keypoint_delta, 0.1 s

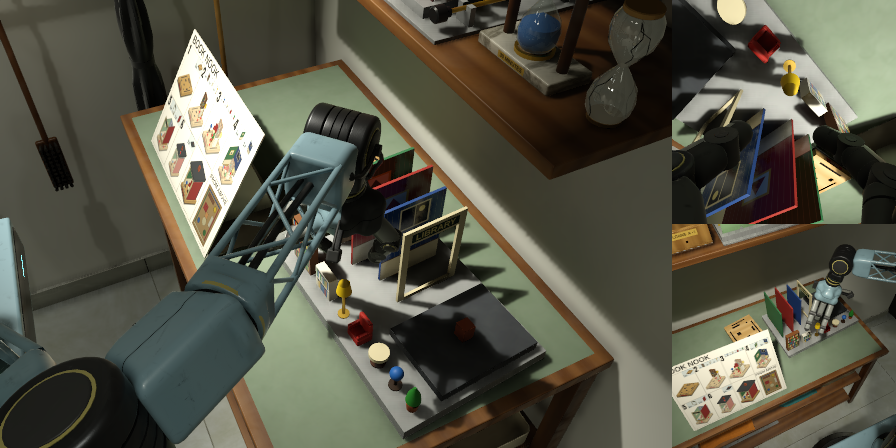R 25 773 701, 6 97 22, -97 0 25, 57, tips 0 -42 176, 30 124 157, 0 38 178, -30 125 156. Base. Camera 973, 0 71 70, 100 0 0

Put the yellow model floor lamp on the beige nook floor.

R504530492484503500493498495t500500500i500500500m500500500r500500500 B500500500
